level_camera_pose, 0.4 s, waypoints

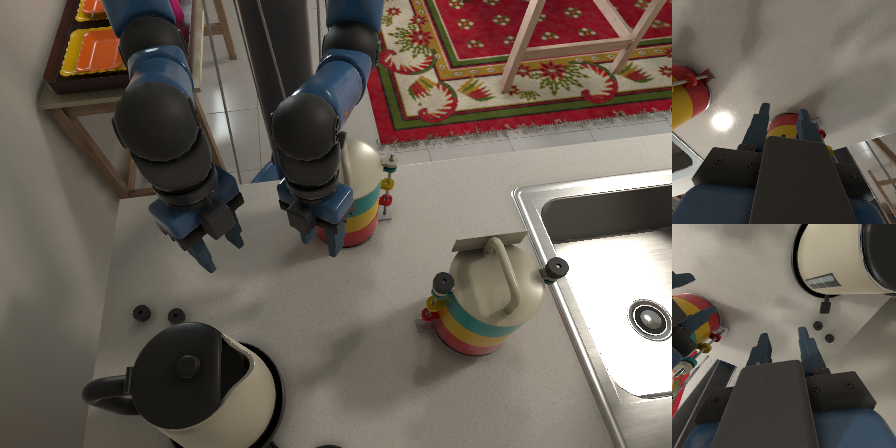R -174 529 277, 3 99 -11, -65 -6 -76, 40. L -37 589 324, 3 99 -10, -85 8 51, 40. Base. Camera 724, -2 86 51, 100 3 0
R457632319503599489435494424040 L491647331503599490415508551040 B500500500

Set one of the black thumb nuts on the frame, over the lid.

R434632305501600497467497406040 L466657336501599488403504526040 B500501500
